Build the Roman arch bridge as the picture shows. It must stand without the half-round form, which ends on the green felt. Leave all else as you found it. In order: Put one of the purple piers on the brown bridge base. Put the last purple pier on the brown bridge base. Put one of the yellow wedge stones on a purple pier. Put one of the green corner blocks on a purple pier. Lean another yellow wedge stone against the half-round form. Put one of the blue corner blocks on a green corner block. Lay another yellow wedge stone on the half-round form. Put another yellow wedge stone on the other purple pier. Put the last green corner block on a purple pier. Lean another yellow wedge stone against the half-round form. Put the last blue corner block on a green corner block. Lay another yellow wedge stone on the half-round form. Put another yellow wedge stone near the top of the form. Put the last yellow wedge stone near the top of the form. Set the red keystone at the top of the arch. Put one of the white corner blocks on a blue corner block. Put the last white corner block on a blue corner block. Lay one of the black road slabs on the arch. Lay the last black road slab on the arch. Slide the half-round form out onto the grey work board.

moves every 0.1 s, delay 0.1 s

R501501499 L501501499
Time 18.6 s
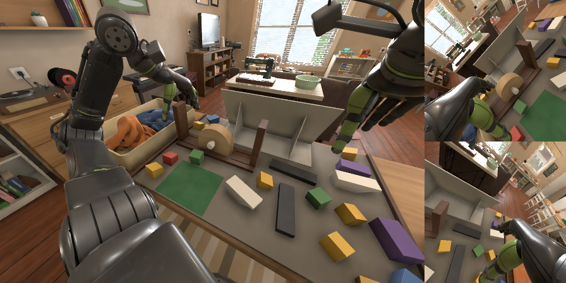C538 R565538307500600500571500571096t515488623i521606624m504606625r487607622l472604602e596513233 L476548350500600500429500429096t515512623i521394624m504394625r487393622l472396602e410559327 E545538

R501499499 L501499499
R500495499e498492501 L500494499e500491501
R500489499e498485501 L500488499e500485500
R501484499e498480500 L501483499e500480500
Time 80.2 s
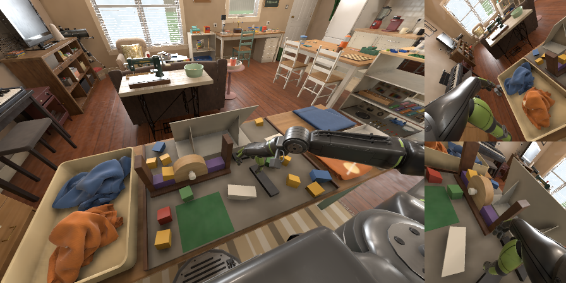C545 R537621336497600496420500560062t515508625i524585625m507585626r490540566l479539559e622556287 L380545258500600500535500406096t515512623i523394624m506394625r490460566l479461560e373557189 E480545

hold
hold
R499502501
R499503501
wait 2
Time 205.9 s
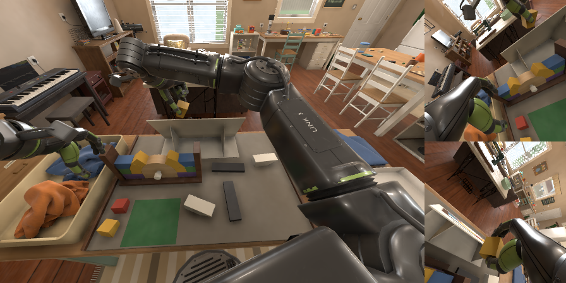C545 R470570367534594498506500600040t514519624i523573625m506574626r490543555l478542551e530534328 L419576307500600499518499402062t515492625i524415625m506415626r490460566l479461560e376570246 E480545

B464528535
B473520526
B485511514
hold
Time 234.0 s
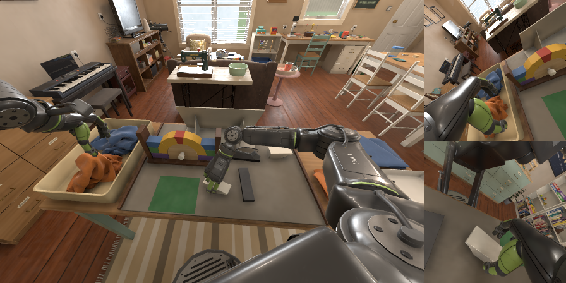C545 R504637326484598509454501411062t515508624i524585626m506586626r490540566l479540559e587574321 L412577326499600500518500402062t514492624i524415625m506415625r490460566l479461560e374556244 E480545

R500511499t500505500i500496500m500495500
R500506499t500504500i500495500m500495500
Rt500504500i500495500m500494500
Rt500504500i500495500m500494500
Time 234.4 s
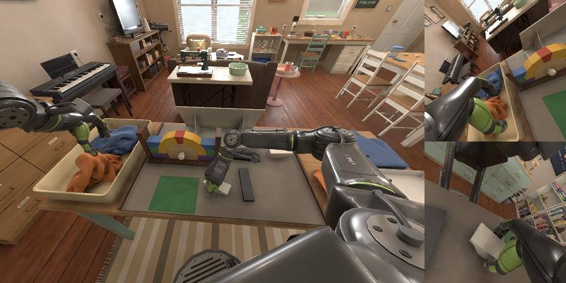C545 R504641326484598509454501411049t515514624i523579626m506578626r490540566l479540559e587575321 L412577326499600500518500402062t514492624i524415625m506415625r490460566l479461560e374556244 E480545

Rt500504500i500494500m500494500
Rt500504500i500494500m500494500
Rt500499500i500497500m500500499
Rt500507499i500497499m500497498r500500499
Rt500514498i500495499m500494498r500500497l500500498
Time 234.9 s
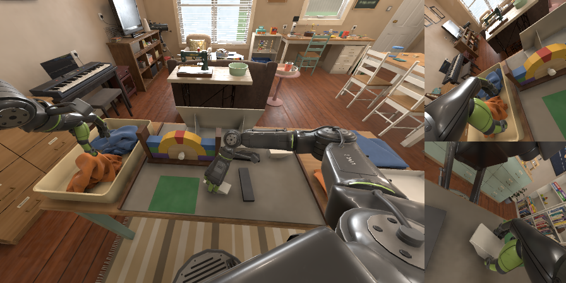C545 R504641326484598509454501411043t515516625i524573626m506574626r490540566l479540559e587575321 L412577326499600500518500402062t514492624i524415625m506415625r490460566l479461560e374556244 E480545

R501499499t501519496i499492498m500491498
R501491499r500500497l501500497
R500482499500502500500t501518496i499491498m500490497r500500497
R499475499500510500500r500500497l501501498
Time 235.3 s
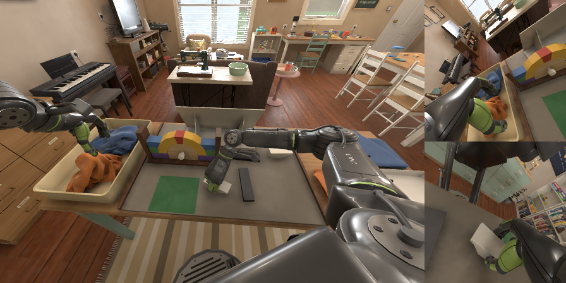C545 R504638326484598510454501411040t515518624i524573625m506573625r490540562l479540556e587574320 L412577326499600499518500402062t514492624i524415625m506415625r490460566l479461560e374556244 E480545

R499471500500518500500r500500497l500500498
R499468502500524500500
R498467503500527500500t501518497r500501497l500500498
R498467504500528500500
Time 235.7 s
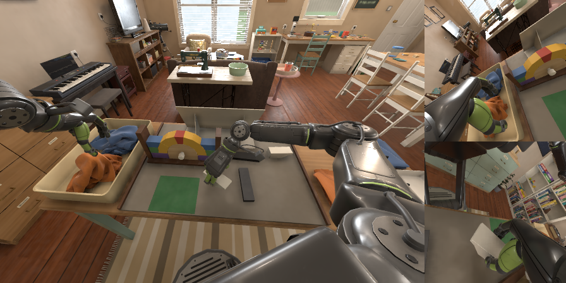C545 R504625327488598514430501428040t515518624i524573625m507573625r490540559l479540554e593569318 L412577326499600500518500402062t514492624i524415625m506415625r490460566l479461560e374556244 E480545

R497467505500528500500e513480494
R496468506500529500500r500501498l500501498e509480496
R496468507499529500500e507482497
R496468508499528500500e504483499
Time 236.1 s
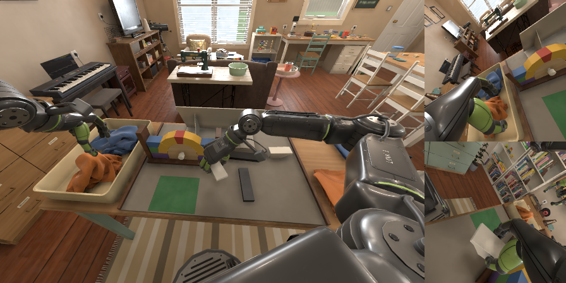C545 R502611330495598518407501464040t515518624i524573625m507573625r490542557l478541552e599562316 L412577326499600500518500402062t514492624i524415625m506415625r490460566l479461560e374556244 E480545

R496468509500528500500r499502499l500501499
R495469510500528500500 L500500499
R494470512500528500500
R493471514500529500500
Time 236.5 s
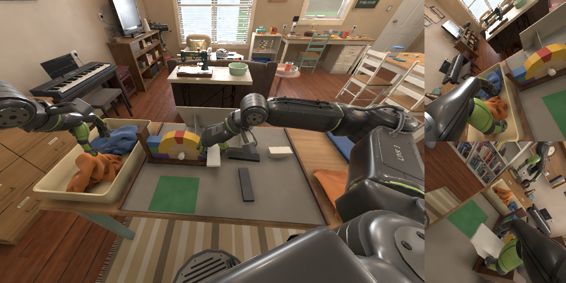C545 R501596335502598518400501506040t515518624i524573625m507573625r490543555l478542550e599555316 L412577326499600500518500402062t514492624i524415625m506415625r490460566l479461560e374556244 E480545

R492472516500529500500
R491475520500528500500
R490479523500528500500
R488487526500528500500e471483514
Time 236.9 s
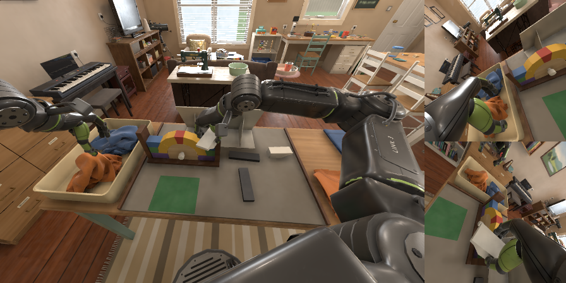C545 R497585343509598515412501547040t515518624i524573625m507573625r490543555l478542550e591549321 L412577326499600500518500402062t514492624i524415625m506415625r490460566l479461560e374556244 E480545

R486494528500528500500
R486501529501528500500
R486507528501528500500
R486513527500528499500
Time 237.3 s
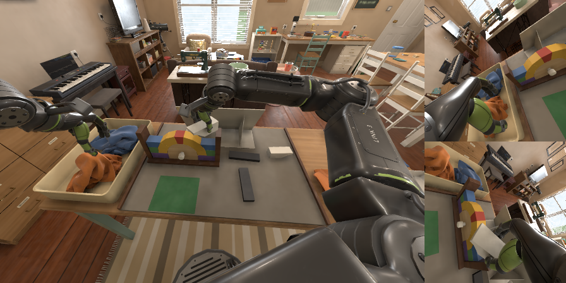C545 R492582356514599510439500579040t515518624i524573625m507573625r490543555l478542550e578544327 L412577326499600500518500402062t514492624i524415625m506415625r490460566l479461560e374556244 E480545

R488519525500528499500
R492524519501528500500
R496528514501527500500t502518497m499491498e472506505
R500527508501523500500
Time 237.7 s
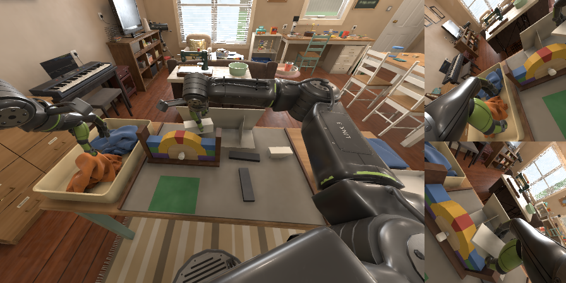C545 R487591365517598503478501597040t515518624i524573625m507573625r490543555l478542550e563546331 L412577325499600500518500402062t514492624i524415625m506415625r490460566l479461560e374556244 E480545

R503523504501519500500
R504517501500514500500
R503511499500509500500
R502506499
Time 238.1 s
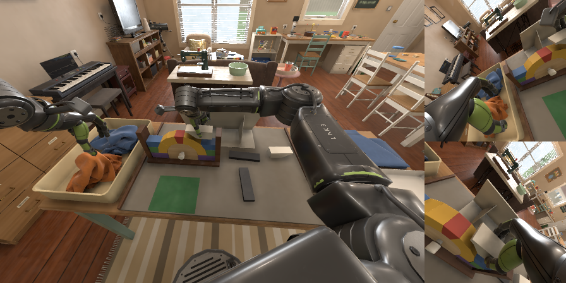C545 R488599367517598499504500600040t516518625i524573625m506573626r490543555l478542550e555550332 L412577325499600500518500402062t514492624i524415625m506415625r490460566l479461560e374556244 E480545

R501503499500501500500
hold
hold
R501501499500501497500
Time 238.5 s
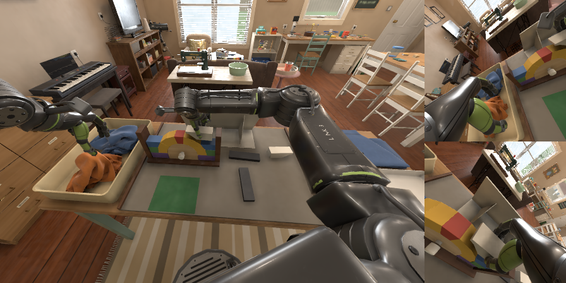C545 R488600367517598499506500600040t516518625i524573625m506573626r490543555l478542550e554551332 L412577325499600500518500402062t514492624i524415625m506415625r490460566l479461560e374556244 E480545

R501503498500501494500
R503507498500501495500
R505510499500501497500
R506511499500500498500
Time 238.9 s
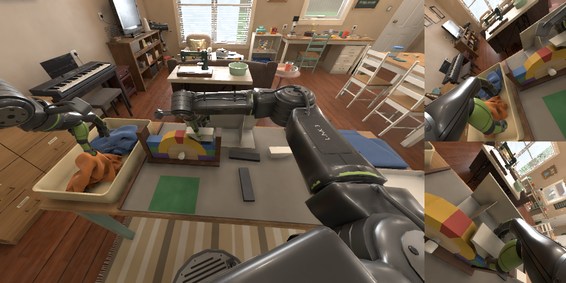C545 R489602367524597498508500600040t516518625i524573625m506573626r490543555l478542550e552551332 L412577325499600500518500402062t514492624i524415625m506415625r490460566l479461560e374556244 E480545

R506510499
R505509499500500500500t500519496
R504507499
R503505499
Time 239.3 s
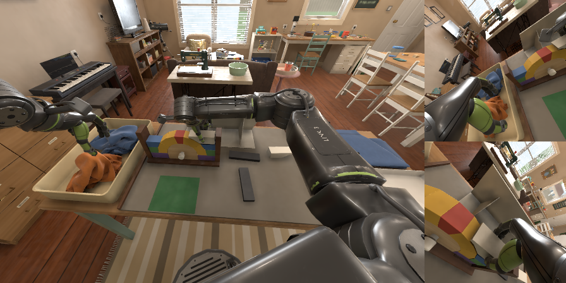C545 R490606367525597498508500600040t516518624i524573625m506573626r490543555l478542550e553553332 L412577325499600500518500402062t514492624i524415625m506415625r490460566l479461560e374556244 E480545

R502503499
hold
R501501499
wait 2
Rt500514497i499493499m500493498
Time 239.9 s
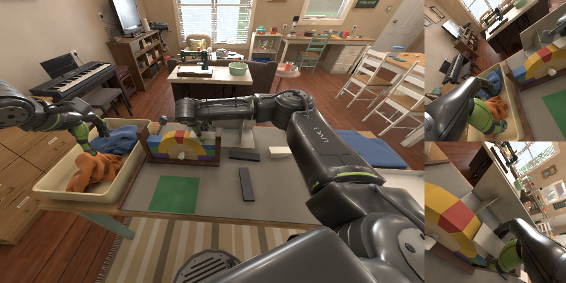C545 R491607367525597498508500600041t515518624i524573625m506573626r490543555l478542550e553554332 L412577325499600500518500402062t514492624i524415625m506415625r490460566l479461560e374556244 E480545

Rt500505500i500498500m500498500
Rt500499500i500501500m500501500
Rt500497500i500503500m500503500
Rt500495500i500505500m500505500
Rt500489500i500511500m500512500r500498504l500498504
Rt500493500i500509500m500510500l501497504
Rm500506499r500498507l500499504
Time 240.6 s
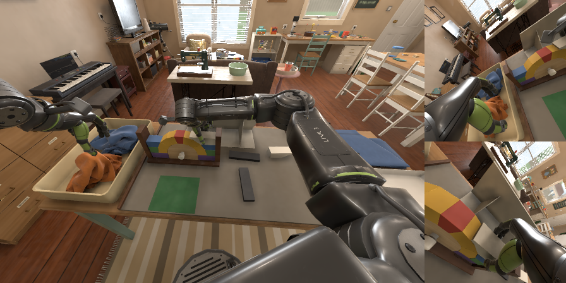C545 R491607367525597498508500600054t515511625i524580626m506580626r490543556l478541551e553554332 L412577325499600500518500402062t514492624i524415625m506415625r490460566l479461560e374556244 E480545

Rm500501499r500500504l501500502
Rt500501500r500500502l501500502
R501499499r500500502 L502501498
R501491499r500500502l500500502 L504500490
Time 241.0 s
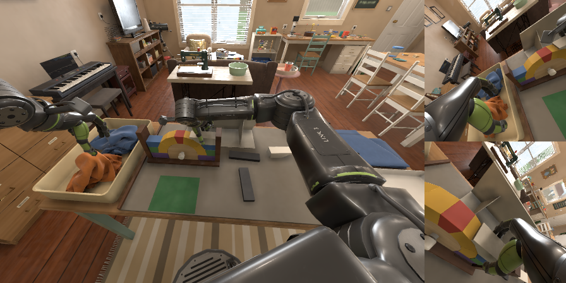C545 R491607367525597498508500600062t515508625i524585625m506586625r490541563l479540556e553554332 L412577325499600500518500402062t514492624i524415625m506415625r490460566l479461560e374556244 E480545

R502481500r500500502l500500502 L507500480
R508468500500500503500r500500502e513479498 L511500470501500499500
R518460500501499506500l500500502 L513500464
R537472501501498508500r500499501 L511500469
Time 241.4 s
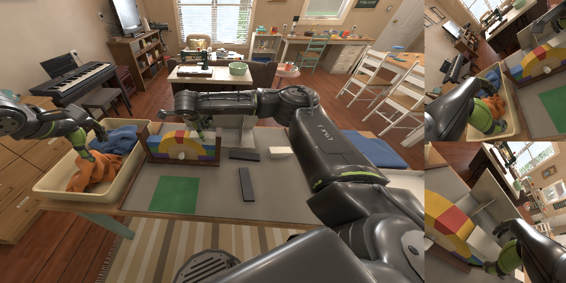C545 R493596367522598498507500600062t515508625i524585625m506586625r490541565l478540558e559547331 L416576316500600501518501402062t514492624i524415625m506415625r490460566l479461560e372556237 E480545

R555493503500498510500l501500501 L508500480
R563509505500498511500 L506501492
R563516505500498511500e569511470 L503501498
R561519503500498511500e566509462
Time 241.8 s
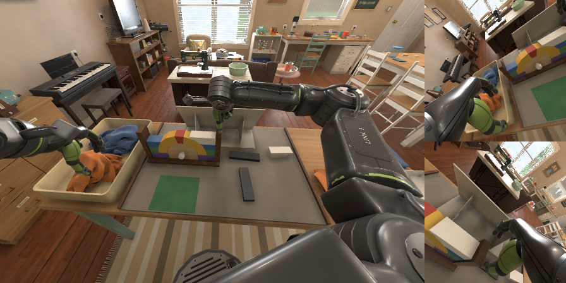C545 R512593369509600500505500600062t515508625i524585625m506586625r490540566l479540560e582549326 L418576309500600501518501402062t514492624i524415625m506415625r490460566l479461560e371556235 E480545

R559519502501498511500
R559520502500498511500
R560519503500498511500
R560520504500499509500
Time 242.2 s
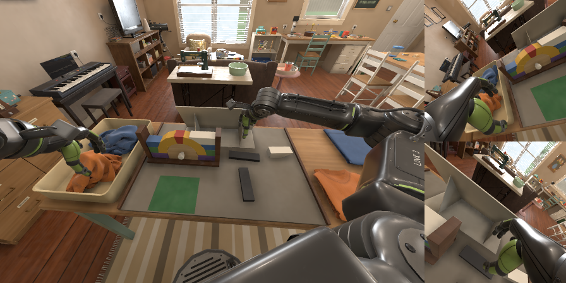C545 R541602371490600500501500600062t515508625i524585625m506586625r490540566l479540560e613555302 L418576309500600500518500402062t514492624i524415625m506415625r490460566l479461560e370556235 E480545

R559520504501500506500
R558520503501500503500
R557522503500500501500
R554525503
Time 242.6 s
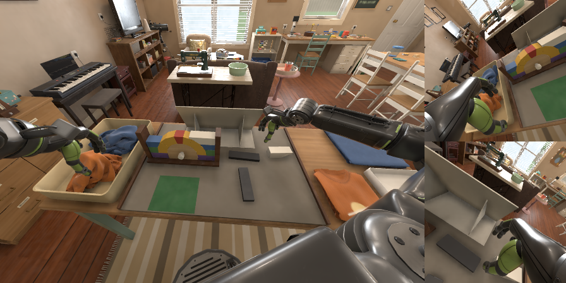C545 R563610373483599500500500600062t515508625i524585625m506586625r490540566l479540560e621556290 L418576309500600500518500402062t514492624i524415625m506415625r490460566l479461560e370556235 E480545

R549529502
R537532501
R525532501
R512526500
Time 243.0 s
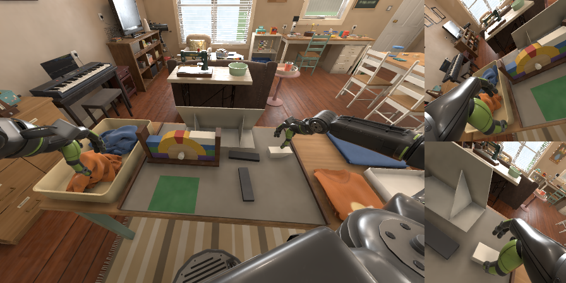C545 R584622374483598500500500600062t515508625i524585625m506586625r490540566l479540560e623555283 L418576309500600500518500402062t514492624i524415625m506415625r490460566l479461560e370556235 E480545

R505518499
R501509499
hold
hold
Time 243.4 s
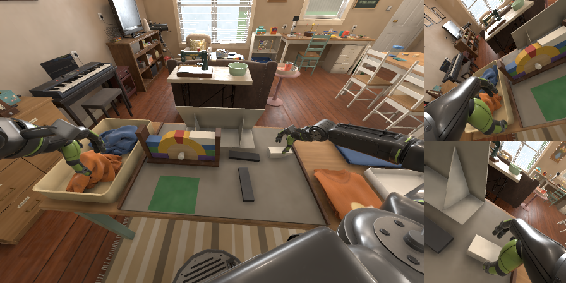C545 R588631375483598500500500600062t515508625i524585625m506586625r490540566l479540560e623556285 L418576309500600500518500402062t514492624i524415625m506415625r490460566l479461560e370556235 E480545

hold
hold
R498500499 L499501499
R498499499
hold
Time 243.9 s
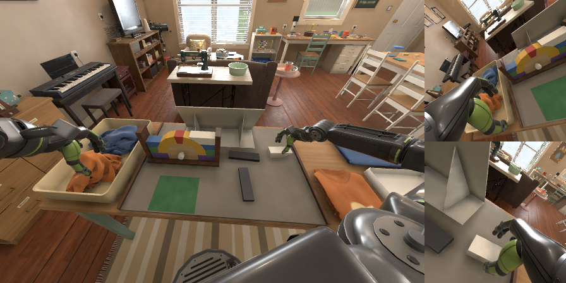C545 R588631374483599500500500600062t515508625i524585625m506586625r490540566l479540560e623556285 L418576309500600500518500402062t514492624i524415625m506415625r490460566l479461560e370556235 E480545

hold
hold
R499507498500498500500
R498513497501497500500
R498518497
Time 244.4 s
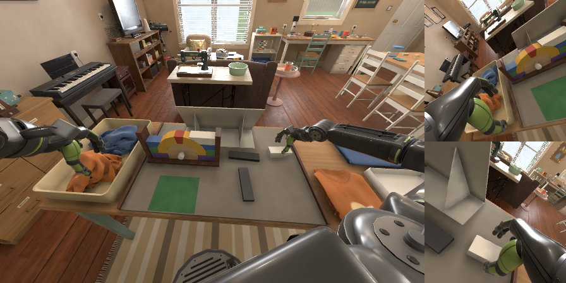C545 R587631374483598500499500600062t515508625i524585625m506586625r490540566l479540560e623556285 L418576309500600500518500402062t514492624i524415625m506415625r490460566l479461560e370556235 E480545

R499520498t500504500i500495500m500495500
R500517499
R500511499500500500500t500504500i500495500m500495500
R499505499t500504500i500495500m500495500
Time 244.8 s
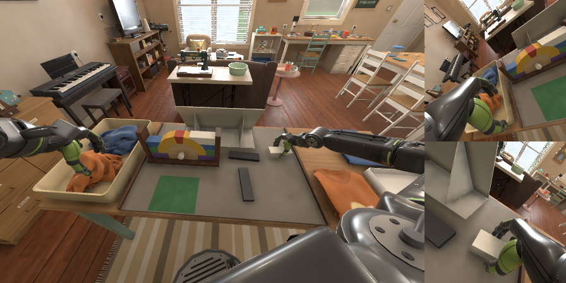C545 R587639374483598500497499600055t515511625i524582625m506582625r490540566l479540560e622558287 L418576309500600500518500402062t514492624i524415625m506415625r490460566l479461560e370556235 E480545

Rt499504500i500495500m500495500
Rt499504500i500495500m500495500
Rt500504500i500499500m500495500
Rt500504500i500501500m500495500
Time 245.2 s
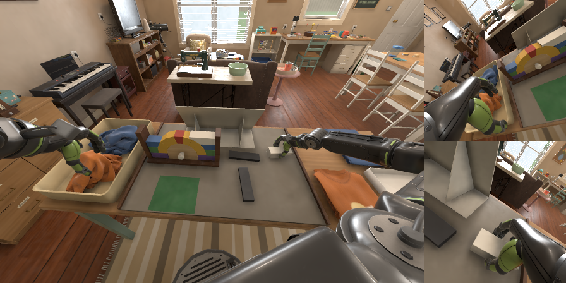C545 R587640374483598500497499600044t515516625i524576626m506575625r490540566l479540560e621558288 L418576309500600500518500402062t514492624i524415625m506415625r490460566l479461560e370556235 E480545

Rt500501500m501500500
Rt500506499i500496499m500497499r500500499
Rt501513498i499492499m500494498r500500497l500500497
R499499499t501517497i499490499m499491498
R499491499i499492499r500500497
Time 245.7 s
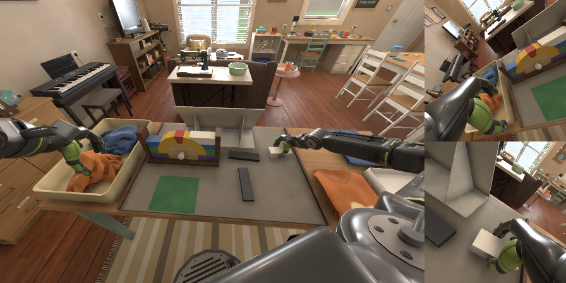C545 R587640374483598500497499600041t515518624i524575625m506575625r490540565l479540559e621558288 L418576309500600500518500402062t514492624i524415625m506415625r490460566l479461560e370556235 E480545

R497481498t501518496i499491498m500490497r500500497l501501498
R482474492l501501498
R465472485r500500497l501501498
R454472482l500500498 L498501498
